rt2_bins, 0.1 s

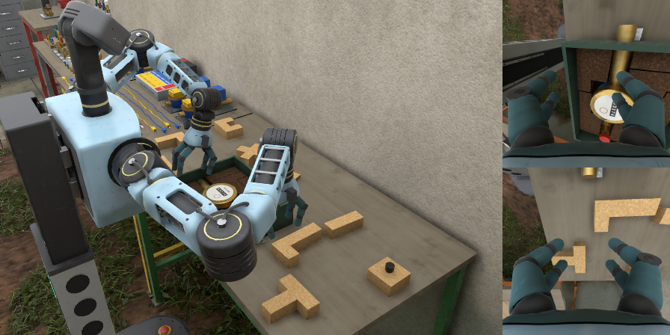R 343 -329 962, 0 0 -100, 100 1 0, 61, tips 19 -39 131, 19 39 131, -19 39 131, -19 -38 132. L 306 74 927, -31 -1 -95, 95 0 -31, 83, tips 19 50 131, 19 -50 131, -19 -50 131, -19 50 131. Base. Camera -166 -1022 1660, 45 72 -53, 84 -55 -3

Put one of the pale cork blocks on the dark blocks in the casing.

0 128 128 128 128 128 128 115 128 128 128 128 128 128 128 128 128 128 128 128 128 128 128 128 128 128 66 128 128 128 128 128 128 128 128 128 128 128 128 128 128 128
